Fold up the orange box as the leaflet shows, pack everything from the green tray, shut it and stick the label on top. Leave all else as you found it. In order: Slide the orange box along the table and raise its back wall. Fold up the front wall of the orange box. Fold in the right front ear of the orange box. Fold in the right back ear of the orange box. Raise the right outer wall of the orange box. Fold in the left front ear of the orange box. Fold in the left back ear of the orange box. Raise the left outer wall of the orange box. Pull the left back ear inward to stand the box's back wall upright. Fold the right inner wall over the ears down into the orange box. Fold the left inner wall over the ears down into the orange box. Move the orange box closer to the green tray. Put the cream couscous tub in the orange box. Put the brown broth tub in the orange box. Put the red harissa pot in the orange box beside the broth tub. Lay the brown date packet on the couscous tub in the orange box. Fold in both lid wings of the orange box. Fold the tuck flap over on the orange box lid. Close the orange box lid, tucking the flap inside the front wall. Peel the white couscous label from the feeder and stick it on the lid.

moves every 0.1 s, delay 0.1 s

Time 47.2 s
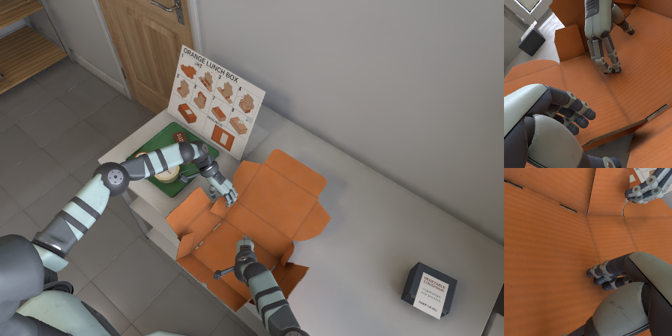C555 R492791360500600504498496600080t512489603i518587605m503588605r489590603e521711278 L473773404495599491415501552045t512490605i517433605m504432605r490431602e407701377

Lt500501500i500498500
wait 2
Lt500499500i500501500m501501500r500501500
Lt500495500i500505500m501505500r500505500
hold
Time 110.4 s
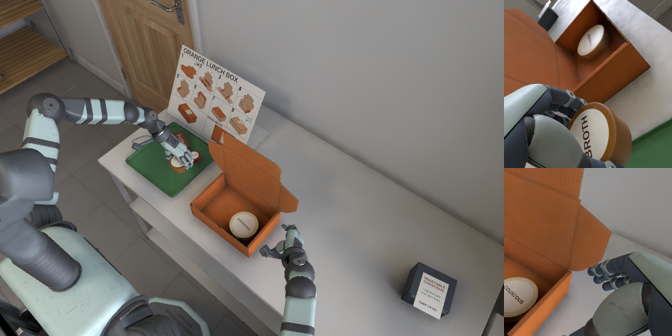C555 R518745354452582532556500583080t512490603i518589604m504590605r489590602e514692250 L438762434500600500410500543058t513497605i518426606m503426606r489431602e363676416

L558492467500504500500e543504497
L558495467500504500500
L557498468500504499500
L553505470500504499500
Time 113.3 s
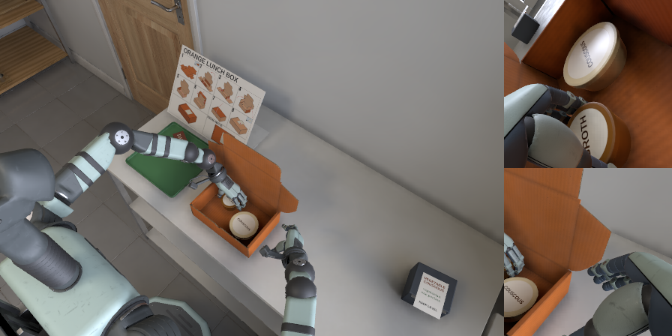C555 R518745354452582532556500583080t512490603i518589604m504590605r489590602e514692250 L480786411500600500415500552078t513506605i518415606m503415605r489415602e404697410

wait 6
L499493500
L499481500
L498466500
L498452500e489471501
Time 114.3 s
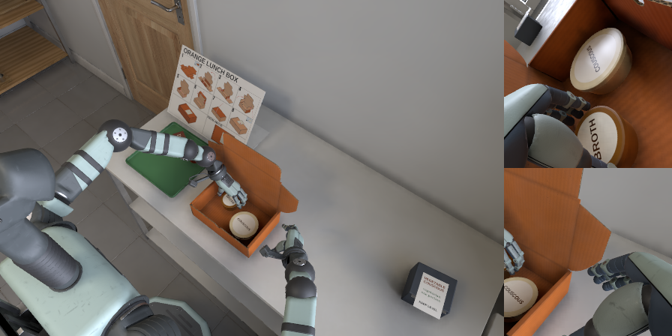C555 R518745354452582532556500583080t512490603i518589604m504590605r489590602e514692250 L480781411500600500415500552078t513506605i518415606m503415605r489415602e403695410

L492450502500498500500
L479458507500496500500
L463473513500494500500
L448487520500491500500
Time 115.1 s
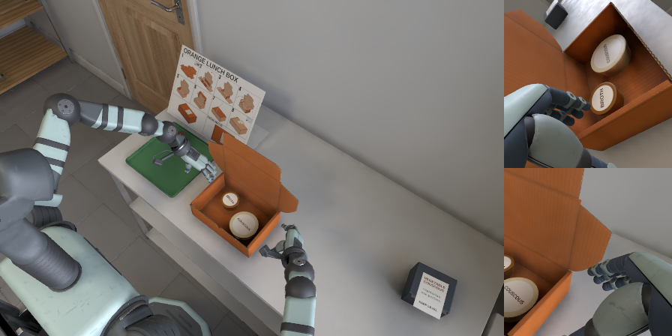C555 R518745354452582532556500583080t512490603i518589604m504590605r489590602e514692250 L451762424500600500406500533078t513506605i518415606m503415605r489415602e374675415

L466512549500481501500e476514505
L481513556500479501500
L497511559500478500500
L511506561501478500500
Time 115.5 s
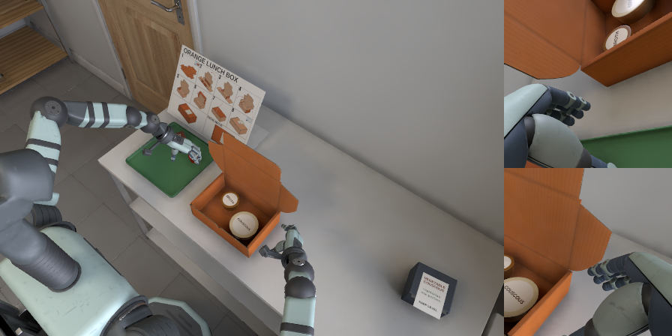C555 R518745354452582532556500583080t512490603i518589604m504590605r489590602e514692250 L439767446500600499400500505078t513506605i518415606m503415605r489415602e363681418

L514503547501483500500
L509500523501491500500
hold
hold
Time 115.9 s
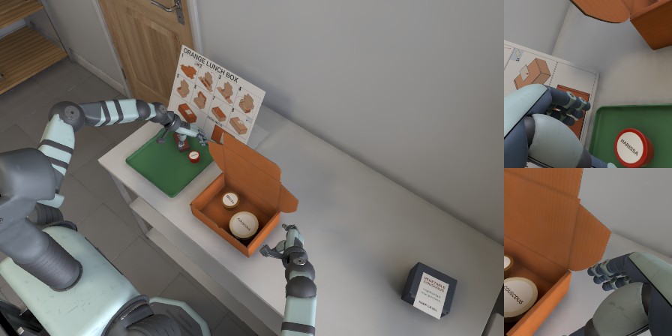C555 R518745354452582532556500583080t512490603i518589604m504590605r489590602e514692250 L443769462500600500401500485078t513506605i518415606m503415605r489415602e371687419

hold
hold
L499516499t500499500m500501500r500501500
L499532498m500500499
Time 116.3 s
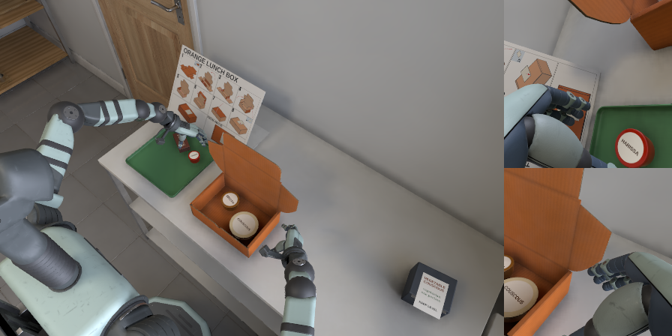C555 R518745354452582532556500583080t512490603i518589604m504590605r489590602e514692250 L443769462500600500401500485078t513506605i518415606m503415605r489415602e371686419

L498536498t500494501i500503501m500502500
L499529499t500499500i500502500r500501500
L499524499t500497500i500501500
L499520498t500493501i500503500m500502500
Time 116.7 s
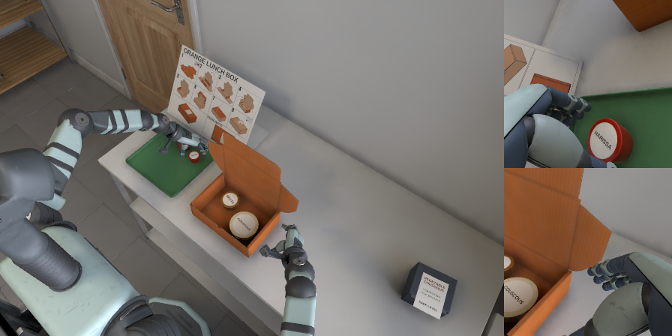C555 R518745354452582532556500583080t512490603i518589604m504590605r489590602e514692250 L443783462500600500401500485072t513503605i517418606m503417605r489417602e373694420

L499511499t500501500i500496499m500501500
L499503499t500501500
Lt500497500i500496499m500502500
Lt500503499i500498499m500499500
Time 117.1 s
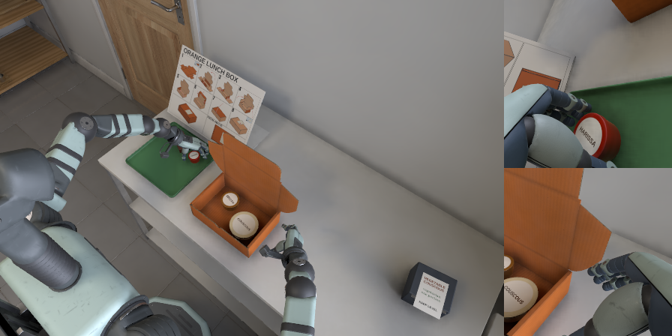C555 R518745354452582532556500583080t512490603i518589604m504590605r489590602e514692250 L443787461500600500401500485071t513501605i517417606m503418605r489417602e375698420

Lt500502500i500498500m500499500
Lt500505499i500500499
hold
L498499500i500502500
Li500499499
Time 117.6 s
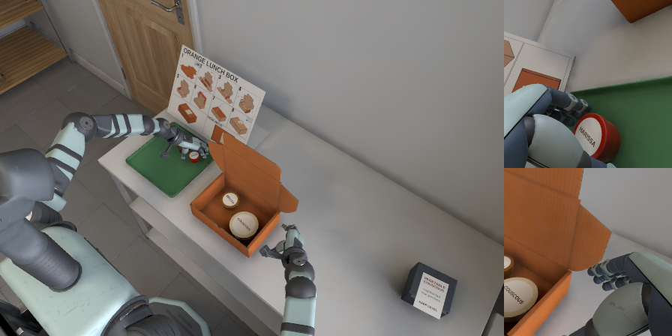C555 R518745354452582532556500583080t512490603i518589604m504590605r489590602e514692250 L443787461500600500401500485073t513503605i517419607m503418605r489417602e375698420

Li500498499
Li500498499
Li500498499
Lt500496500i500494498m500503500r500504500
Lt500493500i501497498m500507500r500508500
Lt500490500i501501498m500510500r500510500
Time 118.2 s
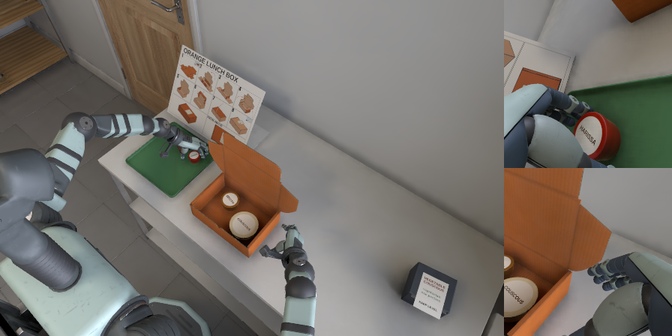C555 R518745354452582532556500583080t512490603i518589604m504590605r489590602e514692250 L442787462500600500401500485071t513503604i517422607m503418605r489418602e375698420

Lt500489500i500503498m500511500r500511500
Lt500489500i500503498m500511500r500511500
Lt500489500i500504499m500511500r500511500
Lt500489500i500507500m500511500r500511500
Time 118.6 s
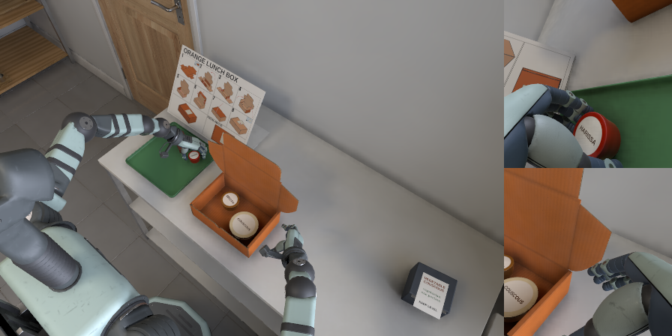C555 R518745354452582532556500583080t512490603i518589604m504590605r489590602e514692250 L442787462500600500401500485051t513491605i517425606m503431605r489431602e375698420

Lt500490500i500510500m500511500r500511500
Lt500503500i500511500m500500499r500505500
Li500511500m500499499r500505500
Li500508500
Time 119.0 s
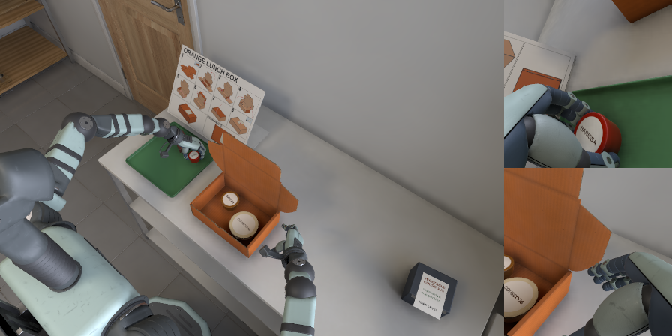C555 R518745354452582532556500583080t512490603i518589604m504590605r489590602e514692250 L442787462500600500401500485039t513487605i518434605m503436607r489443602e375698420

Lt500490499i500500499m500505500r500499500
Lt501483498i500500499m500507499
Lt501488498i500499499m500505499
Lt501490499i500503500
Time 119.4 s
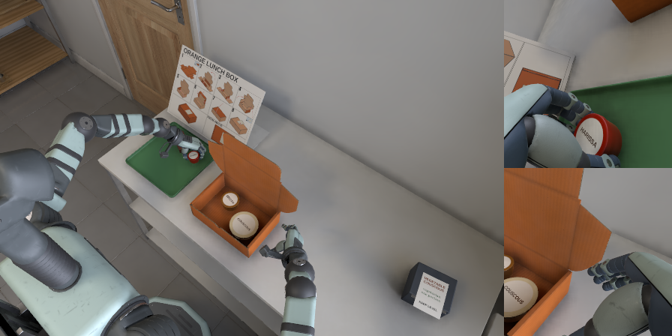C555 R518745354452582532556500583080t512490603i518589604m504590605r489590602e514692250 L442787462500600500401500485038t513487605i518436605m503437606r489444602e375698420

Lt500490499i500505500m501506499
Lt500489498
hold
Lt500488498i499505499m500506498
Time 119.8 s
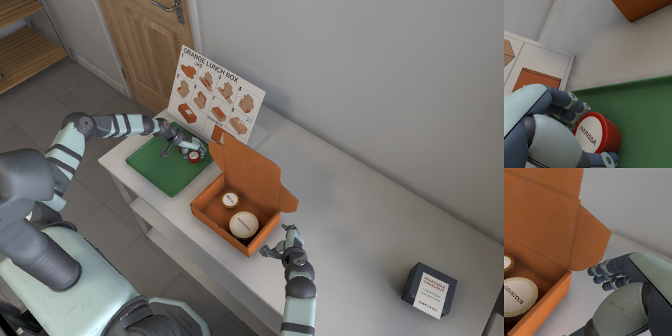C555 R518745354452582532556500583080t512490603i518589604m504590605r489590602e514692250 L442787462500600500401500485037t513486605i518436606m503437606r489443602e375698420

L499493499m500507498
L499481499i499506499
L500467497t500488498i500506499
L499458493500501500500t500487498
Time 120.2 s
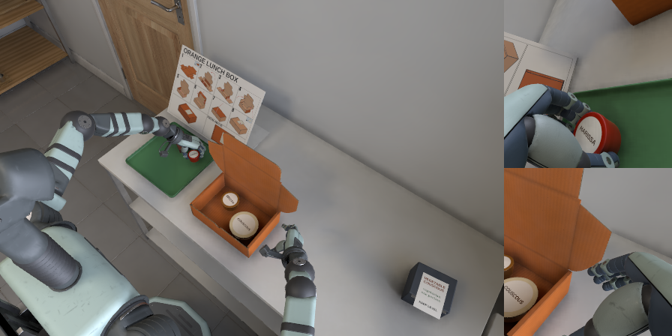C555 R518745354452582532556500583080t512490603i518589604m504590605r489590602e514692250 L442784462500600500401500485037t513486604i517436605m503437606r489443602e374696420

L498460480500504500500e484474497
L497470460500507500500e481475496
L499478444499511500500e482476494
L501481436499515500500t500485497i500507499m500508498
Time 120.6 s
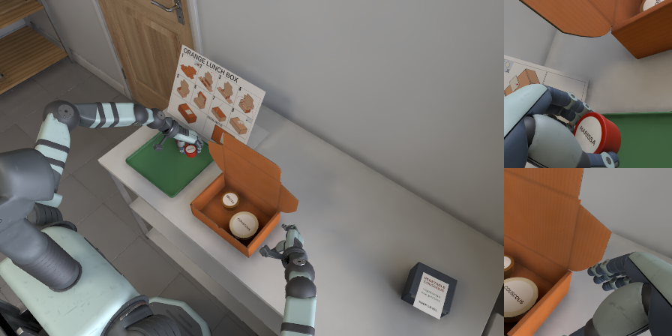C555 R518745354452582532556500583080t512490603i518589604m504590605r489590602e514692250 L442768450500600500400500492037t513486604i518436605m503437606r489443602e364681418

L511482437500520500500
L524481441500526500500
L535485445499527500500
L540494446499525500500
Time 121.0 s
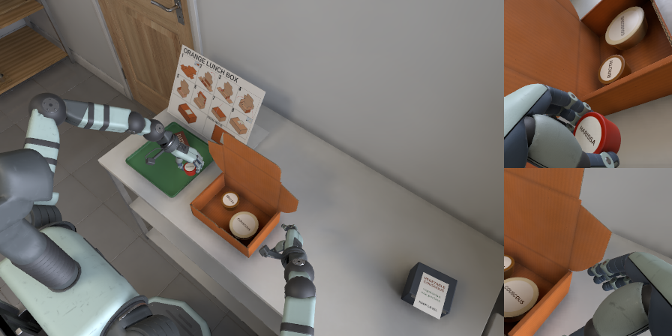C555 R518745354452582532556500583080t512490603i518589604m504590605r489590602e514692250 L447761427500600501402500518037t513486604i518436605m503437606r489443602e366675416

L537504447500520500500e542503495
L531510448500515500500e539507495
L521519458500509500500
L511529475500505499500
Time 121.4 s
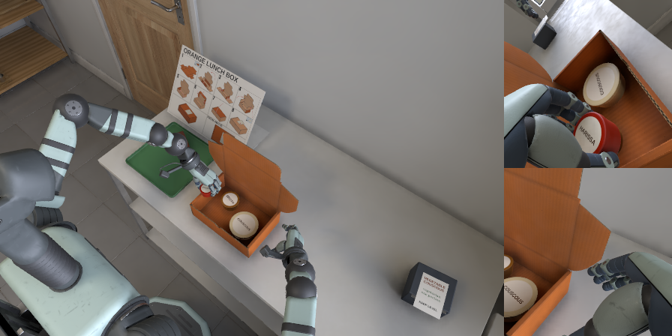C555 R518745354452582532556500583080t512490603i518589604m504590605r489590602e514692250 L463762405500600500412499547037t513485604i518436605m503437606r489443602e383674413

L504536491
L500539499
L498536500
L498529500500500500500
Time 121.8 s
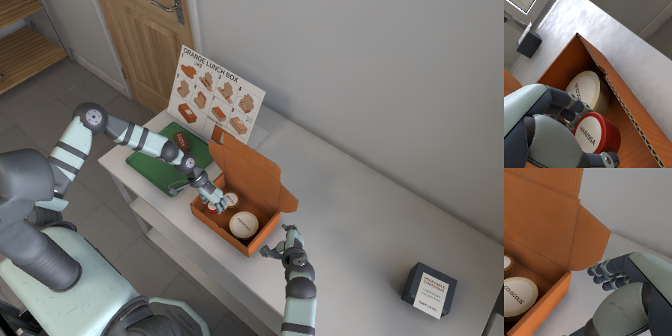C555 R518745354452582532556500583080t512490603i518589604m504590605r489590602e514692250 L466778398500600500414500551037t513485604i518436605m503437606r489443602e392685414

L498521500
L499515500
L499511499
hold
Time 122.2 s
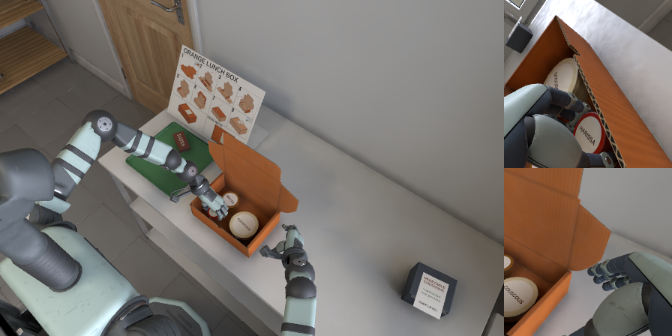C555 R518745354452582532556500583080t512490603i518589604m504590605r489590602e514692250 L466787398500600500414500551037t513485604i518436605m503437606r489443602e395691414

hold
hold
Lt500489498i499505499m501506498
Lt500496500i500502500m500502500
Lt500501500i500499500m500499500
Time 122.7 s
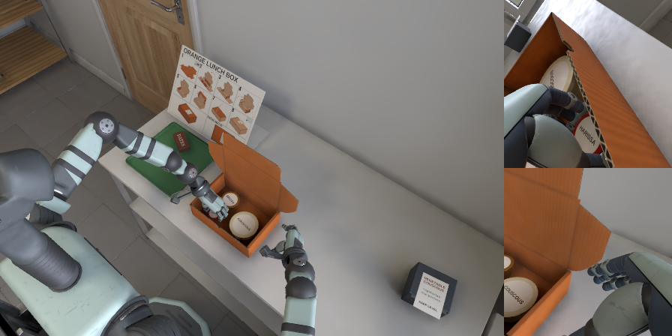C555 R518745354452582532556500583080t512490603i518589604m504590605r489590602e514692250 L466788398500600500414500551037t513486604i518436605m503437606r489443602e395691414

Lr500499500
Li500499500m500499500r500498500
Lt500501500i500499500m500499500r500498500
Lt500503500i500497500m500497500r500496500
Lt500507500i500494500m500493500r500491500
Lt500508500i500491500m500490500r500486500
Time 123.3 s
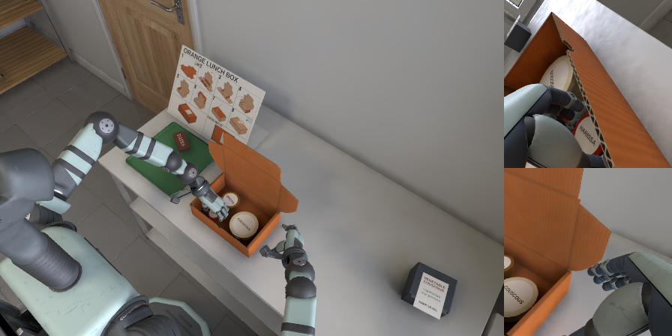C555 R518745354452582532556500583080t512490603i518589604m504590605r489590602e514692250 L466788398500600500414500551042t513488605i518434605m503434606r489440602e395691414

Lt500510500i500489500m501489499r500485500
Lt500510500i500489500m501489499r500485500
Lr500490500
hold
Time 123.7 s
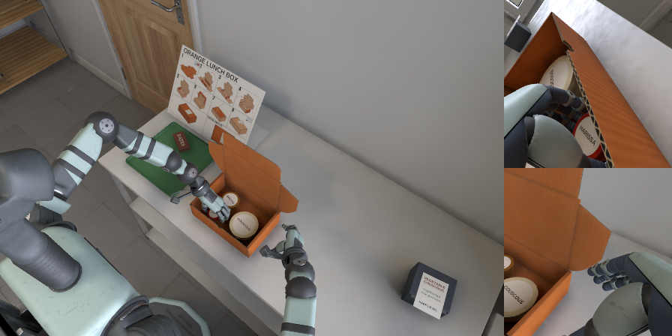C555 R518745354452582532556500583080t512490603i518589604m504590605r489590602e514692250 L466788398500600500414500551065t513499605i518421606m503422605r489423602e395691414

hold
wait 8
L499497500
L499486500
L499472500e491483500
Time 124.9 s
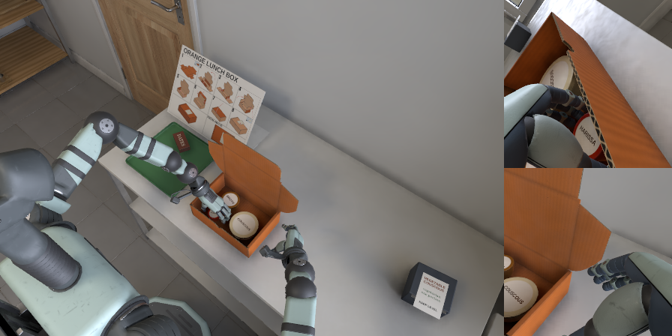C555 R518745354452582532556500583080t512490603i518589604m504590605r489590602e514692250 L466787398500600500414500551073t513503605i518418605m503418605r489418602e394689414

L499456500e487474499
L497447502
L488452512500497500500
L477465524500494500500
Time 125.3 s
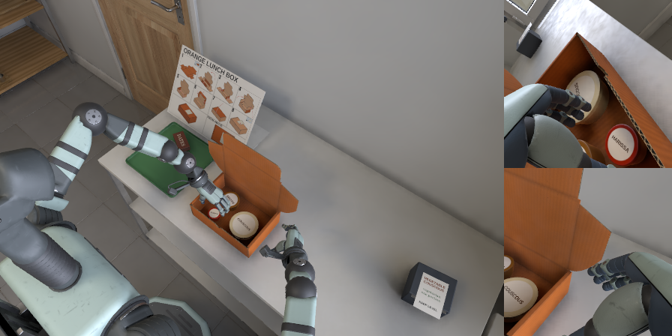C555 R518745354452582532556500583080t512490603i518589604m504590605r489590602e514692250 L466771399500600500414500551073t513503605i518418605m503418605r489418602e389680413

L466481538499490500500
L459493548499487500500
L456500553500485500500
L458502555500483500500e462508505
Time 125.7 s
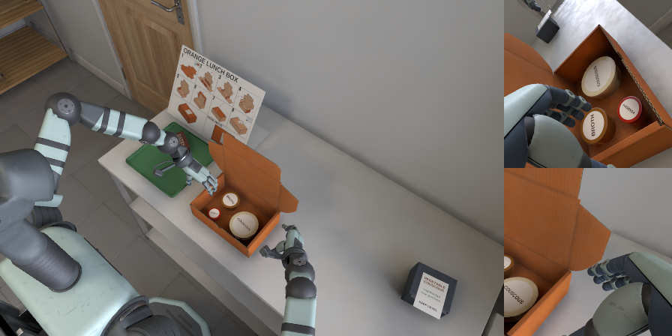C555 R518745354452582532556500583080t512490603i518589604m504590605r489590602e514692250 L454761413500600500408500539073t513503605i518418605m503418605r489418602e373674415

L463504556500481500500e468511504
L467506559500478501500e477512503
L473508562501476501500
L479510563501475500500
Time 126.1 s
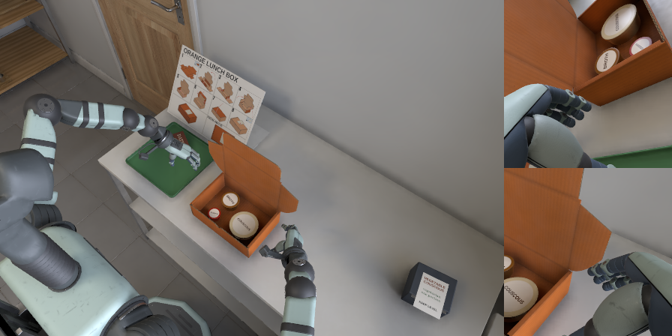C555 R518745354452582532556500583080t512490603i518589604m504590605r489590602e514692250 L438763437500600500401500512073t513503605i518418605m503418605r489418602e359677416

L484509564501476500500
L487507567500477500500
L489505567500479500500
L490503561501482500500
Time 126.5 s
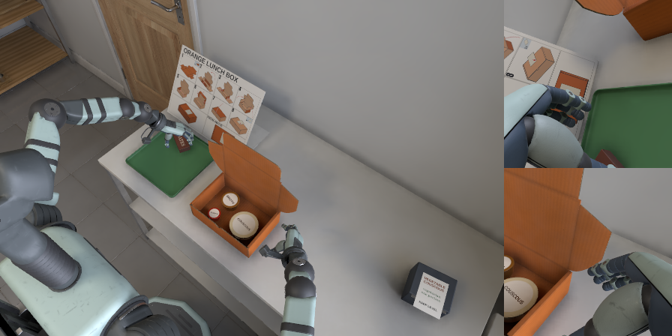C555 R518745354452582532556500583080t512490603i518589604m504590605r489590602e514692250 L430767469500600499404500473073t513503605i518418605m503418605r489418602e363687419

L494501539501489500500
L497499513501496500500
L499498501
hold
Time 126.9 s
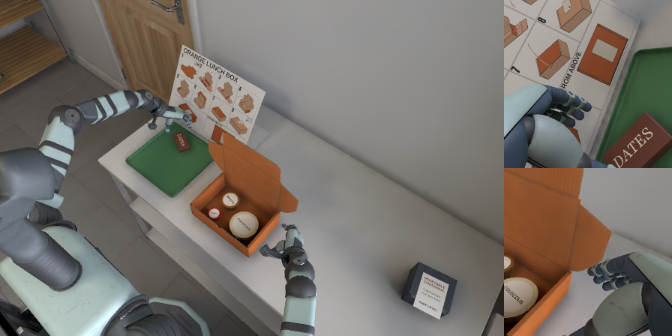C555 R518745354452582532556500583080t512490603i518589604m504590605r489590602e514692250 L428768483500600499408500460073t513503605i518418605m503418605r489418602e368691420

hold
hold
hold
L499516498
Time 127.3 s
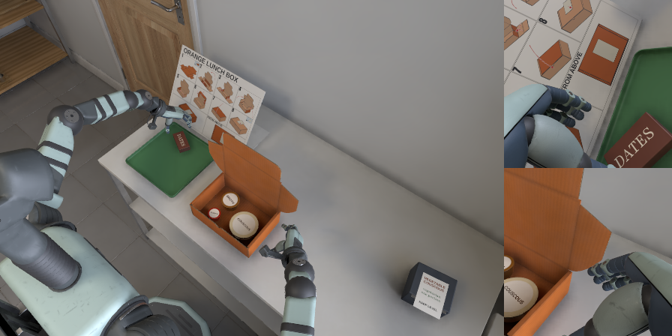C555 R518745354452582532556500583080t512490603i518589604m504590605r489590602e514692250 L428768483500600500408500460073t513503605i518418605m503418605r489418602e368691420

L499531498
L498536498
L500529499
L499524499
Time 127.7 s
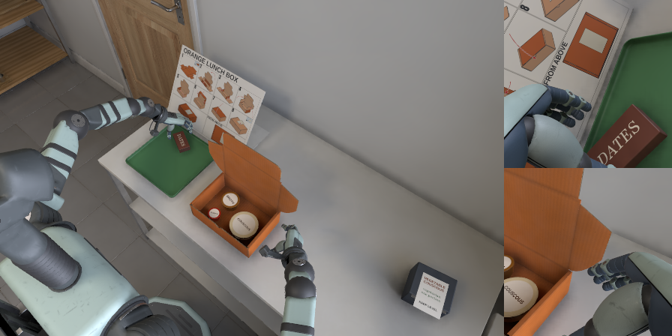C555 R518745354452582532556500583080t512490603i518589604m504590605r489590602e514692250 L428778482500600500408500460073t513503605i518418605m503418605r489418602e370698421

L499519499
L499511499
hold
hold
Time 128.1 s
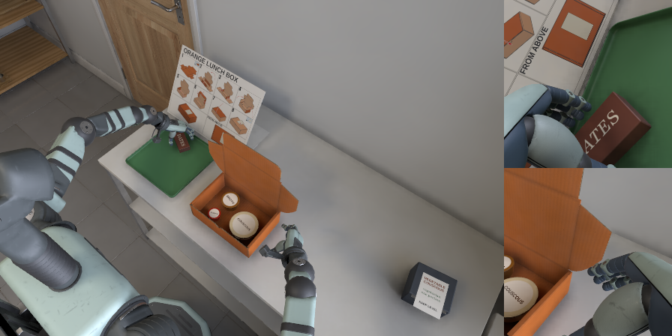C555 R518745354452582532556500583080t512490603i518589604m504590605r489590602e514692250 L428787482500600500408500460073t513503605i518418605m503418605r489418602e372704421

hold
Lt500497500i500503500m500504500r500503500
Lt500493500i500507500m500508500r500507500
Lt500490500i500510500m500510500r500510500
Lt500489500i500510500m500511500r500511500
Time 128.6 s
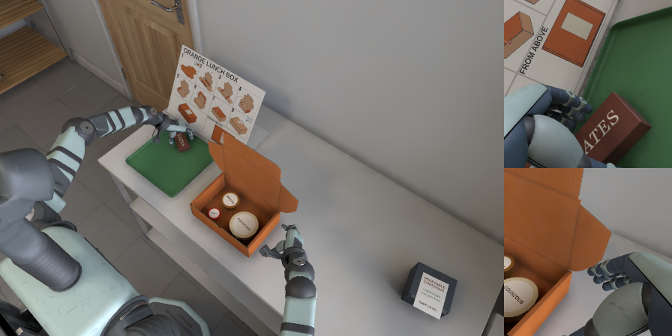C555 R518745354452582532556500583080t512490603i518589604m504590605r489590602e514692250 L428787482500600500408500460060t513497605i518424605m504425605r489424602e372704421

Lt500489500i500511500m500511500r500511500
Lt499489500i500511500m500511500r500511500
Lt499490500i500511500m500510500r500510500
Lt500499500i499500500m500499500r500501500
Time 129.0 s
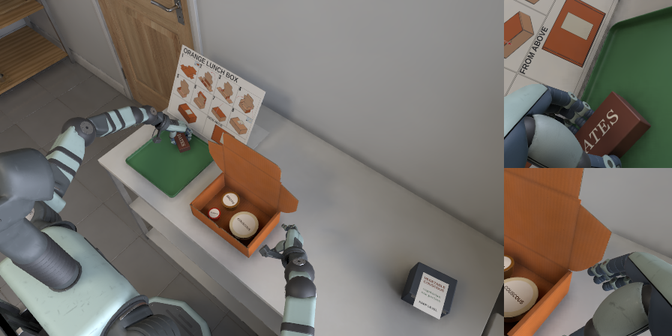C555 R518745354452582532556500583080t512490603i518589604m504590605r489590602e514692250 L428787482500600500408500460041t513489605i518435606m503435605r489435602e372704421

Lt500494499i500500499m500499499r500501500
L499500499t500488498i500502499m500499499r500502499
Li500504499m500502499r501502499
Lt500488498i500507499m500505499
